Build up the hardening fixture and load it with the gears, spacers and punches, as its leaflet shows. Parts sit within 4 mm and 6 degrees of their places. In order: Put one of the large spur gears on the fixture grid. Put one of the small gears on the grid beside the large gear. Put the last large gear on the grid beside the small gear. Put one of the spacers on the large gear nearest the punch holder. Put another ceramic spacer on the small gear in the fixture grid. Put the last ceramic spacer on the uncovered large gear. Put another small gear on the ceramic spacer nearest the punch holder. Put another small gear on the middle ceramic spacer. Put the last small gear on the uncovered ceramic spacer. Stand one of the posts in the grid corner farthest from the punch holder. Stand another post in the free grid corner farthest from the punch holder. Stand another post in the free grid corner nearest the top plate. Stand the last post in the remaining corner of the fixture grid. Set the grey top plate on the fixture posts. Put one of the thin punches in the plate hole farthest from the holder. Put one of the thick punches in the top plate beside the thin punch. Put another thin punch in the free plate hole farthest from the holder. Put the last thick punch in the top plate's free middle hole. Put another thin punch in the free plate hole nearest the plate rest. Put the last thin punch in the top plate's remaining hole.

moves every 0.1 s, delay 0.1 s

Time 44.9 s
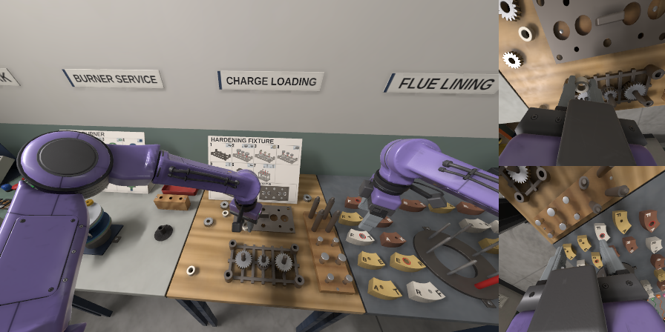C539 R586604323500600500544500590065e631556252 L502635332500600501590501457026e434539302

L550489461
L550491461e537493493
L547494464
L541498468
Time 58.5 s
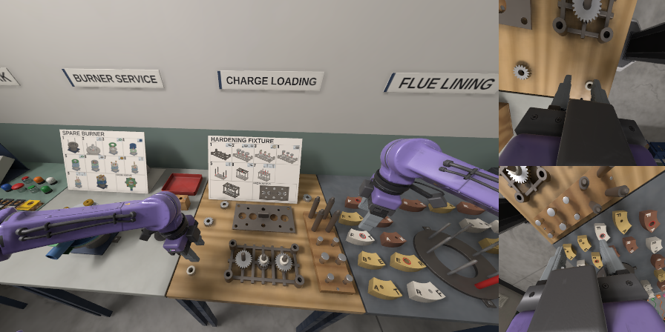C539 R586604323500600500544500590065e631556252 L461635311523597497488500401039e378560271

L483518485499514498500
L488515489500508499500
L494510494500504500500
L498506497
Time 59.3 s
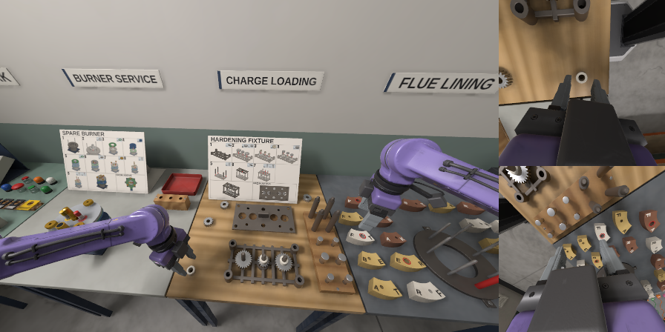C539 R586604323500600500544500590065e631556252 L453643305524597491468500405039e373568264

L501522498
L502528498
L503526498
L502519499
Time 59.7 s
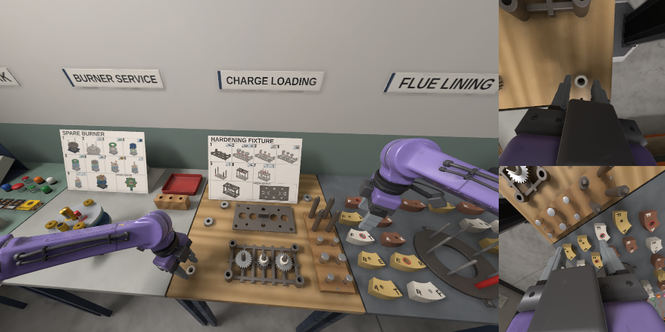C539 R586604323500600500544500590065e631556252 L454650304524597491469500405039e374568266

L501511499e500503503
Le499503500
L500501500
hold
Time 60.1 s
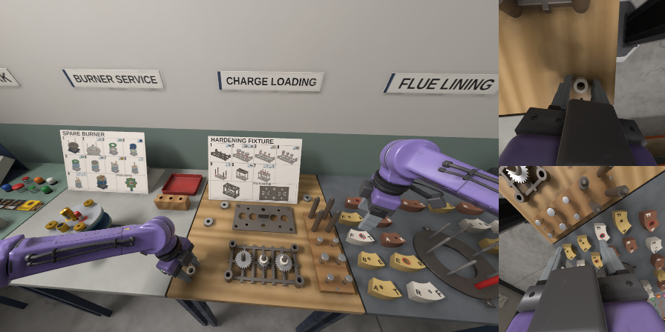C539 R586605323500600500544500590065e631556252 L454655304525597491469500405039e374570268

L501500501501500500460
hold
hold
hold
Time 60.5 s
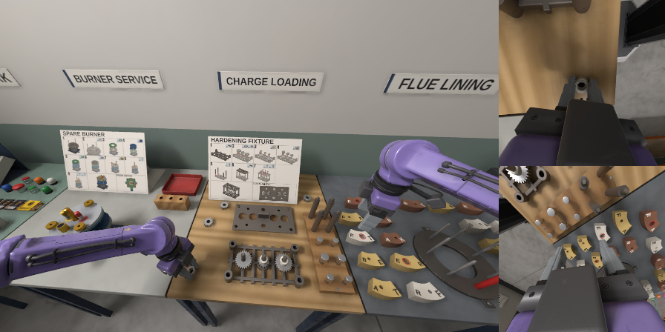C539 R586605323500600500544500590065e631556252 L454655304524597492469500405025e374570268

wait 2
L503490500500499500500
L510480501500497500500
L524469504500491500500
L537465506499485500500
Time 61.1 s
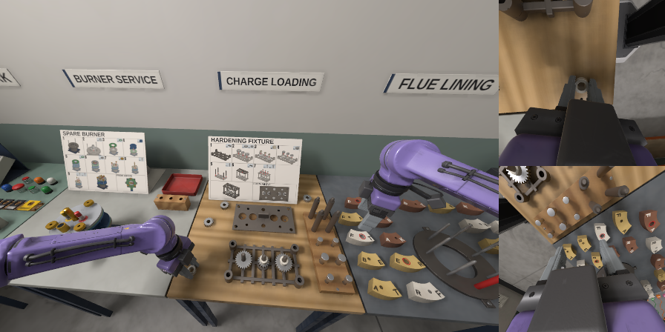C539 R586605323500600500544500590065e631556252 L456652304525597493470501405025e375569268

L549464509499481500500
L554467510499480500500e536466541
L557470510500479499500
L558474509500479499500
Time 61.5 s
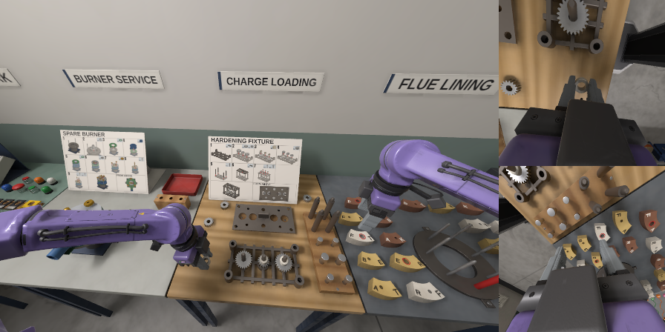C539 R586605323500600500544500590065e631556252 L471639307525597497490500400025e384557280

L557479509500480499500
L553486509500483499500
L541495507500488499500e539486521
L526502505
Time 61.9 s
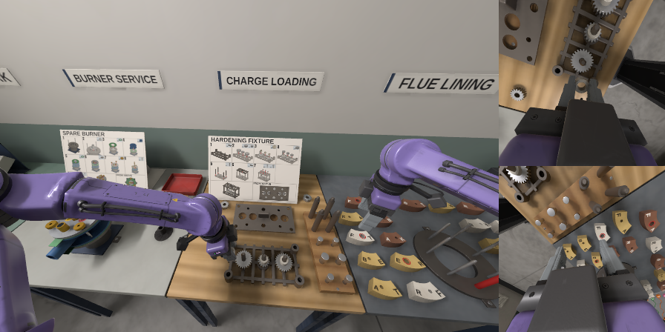C539 R586604323500600500544500590065e631556252 L491631310525597503515500401025e402545293

L511505503501497499500
L503504501
hold
L500501500
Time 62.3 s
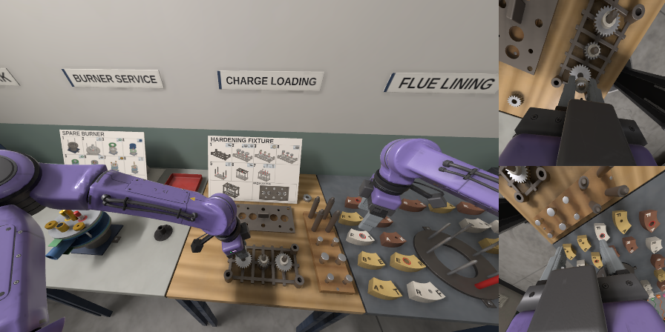C539 R586604323500600500544500590065e631556252 L498632312525597505521500402025e408543296

hold
hold
hold
L500508500
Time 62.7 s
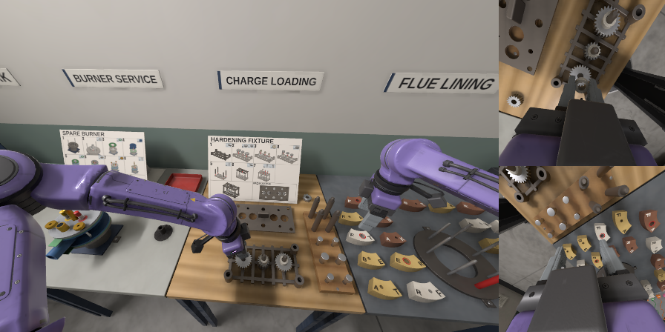C539 R586604323500600500544500590065e631556252 L498632312525597506521500402025e408544296

L501516501
L501523501
L501524500
L500525500
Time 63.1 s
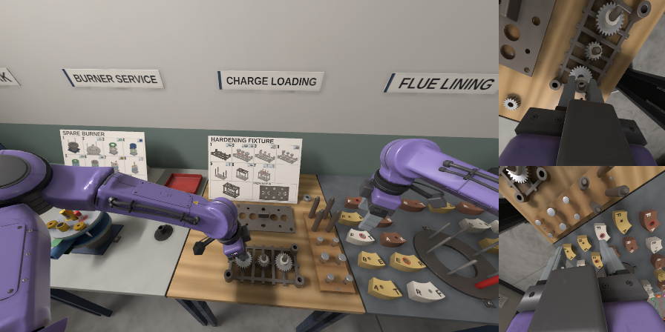C539 R586604323500600500544500590065e631556252 L498637312525597505521500402025e410545298

L499524499e505512508
L499518500e504513507
L499512500e501508504
hold
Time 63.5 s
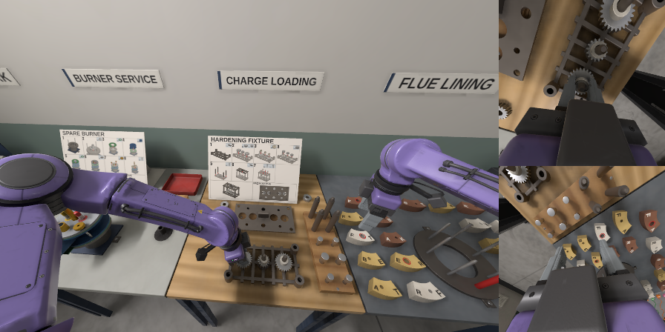C539 R586604323500600500544500590065e631556252 L498645312525597505521500402025e412549301

hold
hold
L500500500499500500510
hold
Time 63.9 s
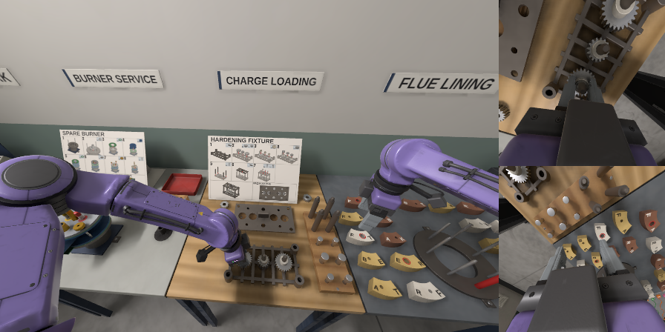C539 R586604323500600500544500590065e631556252 L498647312525597506521500402025e412550301

L500498500
L500488500
L500478499
L500470499
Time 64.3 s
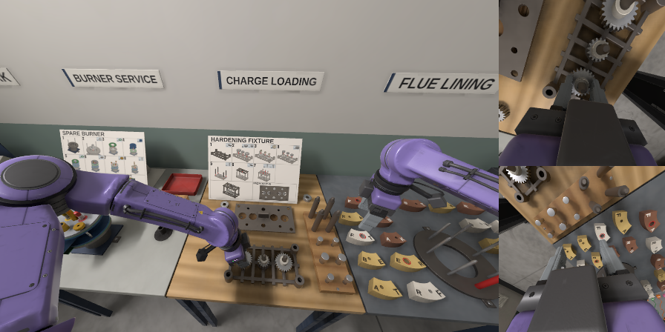C539 R586604323500600500544500590065e631556252 L498646312525597505521499402035e412549301

L498469501
L492474508500498501500e488492489
L483480518500495503500e485496490
L470489531499490505500
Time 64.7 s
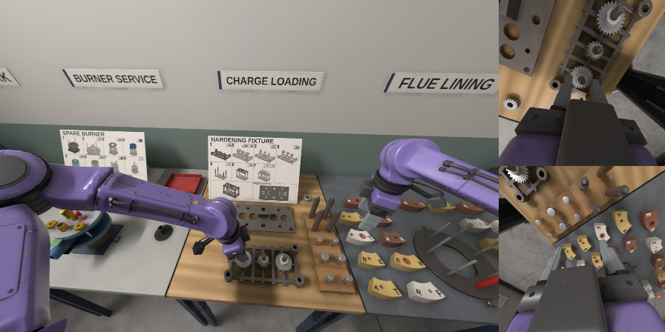C539 R586604323500600500544500590065e631556252 L497635313525597505521500402035e409544297

L460495541498485507500
L454502546496482509500
L452506548496480509516e495503498
L452509548495480509500e498506501
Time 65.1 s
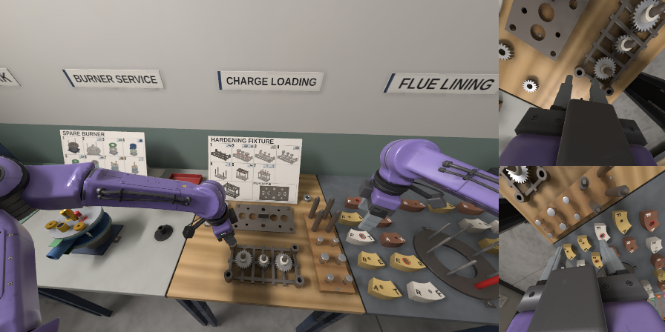C539 R586604323500600500544500590065e631556252 L485633326517598506537500407035e404544294

L452513547495480509500e501508505
L455517544495482509500e505510508
L460520539496484508500
L471520528497488505500
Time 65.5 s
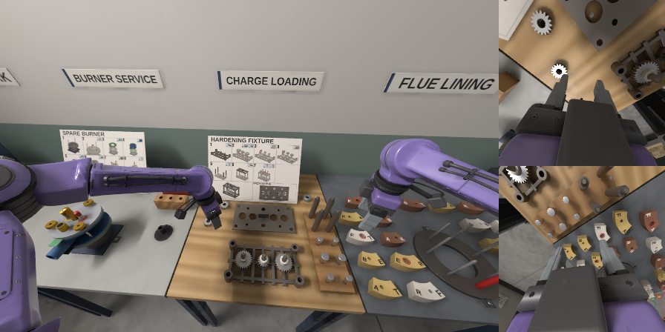C539 R586604323500600500544500590065e631556252 L468637342505600502558499419051e404547295

L482517517
L492512508
L497506503
L500502501500500501500
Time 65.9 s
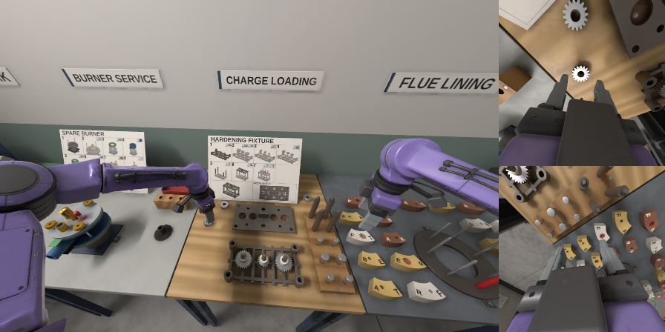C539 R586604323500600500544500590065e631556252 L459643350501600499566499425051e405550298

L500501500
hold
hold
hold
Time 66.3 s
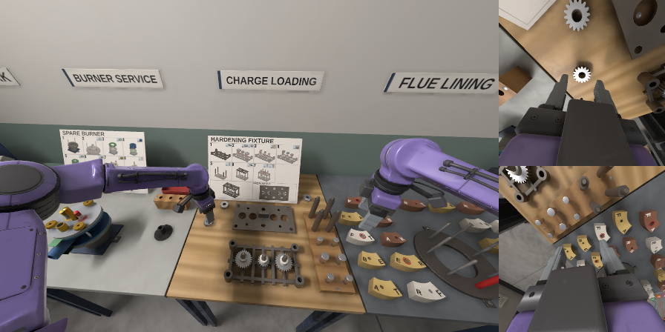C539 R586604323500600500544500590065e631556252 L459643350500600499566499425051e406550298

L500511500501500500500
L501522500
L501528499
L500526500
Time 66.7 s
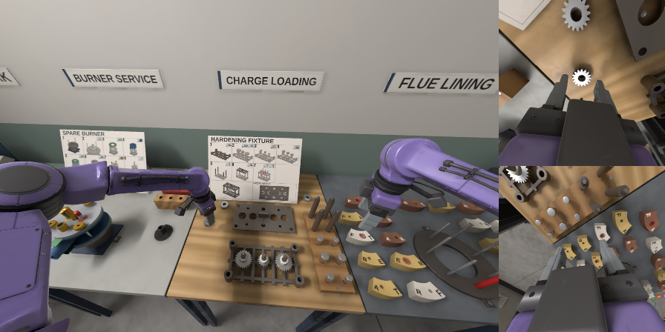C539 R586604323500600500544500590065e631556252 L460648351500600500566500425051e407552299

L500518500
L500511500e499507502
hold
hold
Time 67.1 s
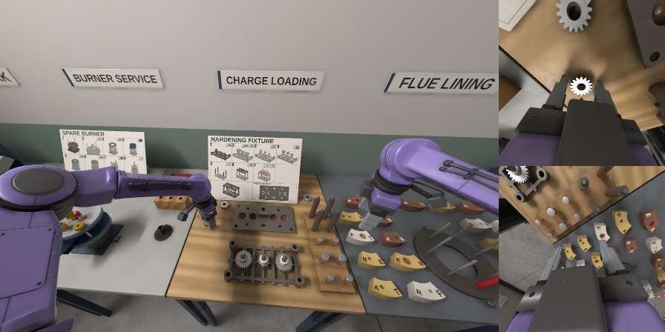C539 R586604323500600500544500590065e631556252 L460655350500600500566500425051e408555301

hold
L500500500500499500460
L500500500500499500460
L500500500500500500460
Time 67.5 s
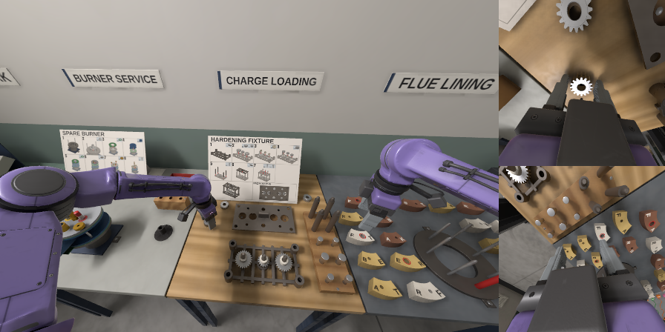C539 R586604323500600500544500590065e631556252 L460655350500600500567500426038e408556301

L500500500500500500490
L500500500500500500490
L500500500500500500490
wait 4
L503493497
L509485494
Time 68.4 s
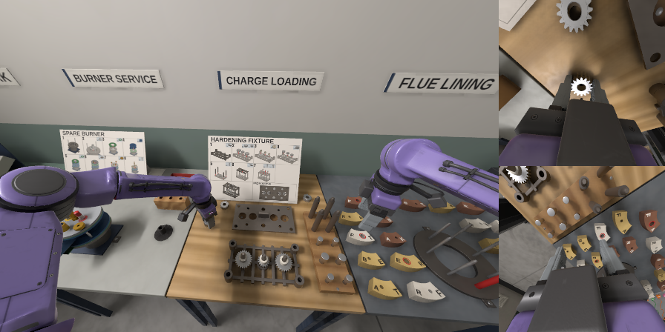C539 R586604323500600500544500590065e631556252 L460655350500600500567500426038e408556301

L523477487
L537473479500499500500e514481500
L548473473500498500500e521480502
L552475470500497500500e526480503
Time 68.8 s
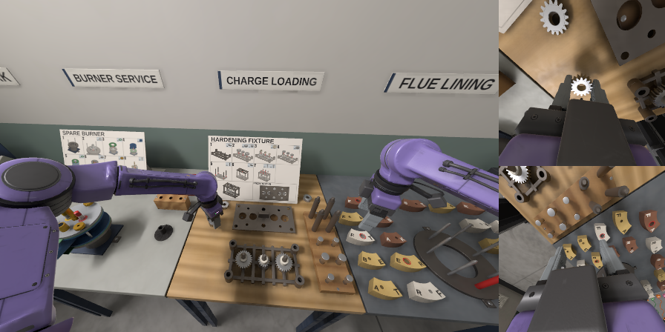C539 R586604323500600500544500590065e631556252 L469647345500600500567500426038e410551301

L554478469e531480503
L554480468500498499500e534481503
L555482468500498499500e537483502
L556482468500497499500e539484501
